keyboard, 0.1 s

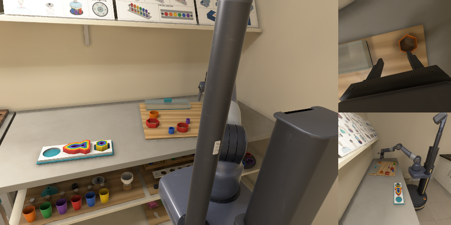R 261 487 1244, -7 95 31, 96 -2 28, 67. Base. Camera 558, 3 44 90, 100 -7 0

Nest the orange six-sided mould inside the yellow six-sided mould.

> d10 f3 w10 e1
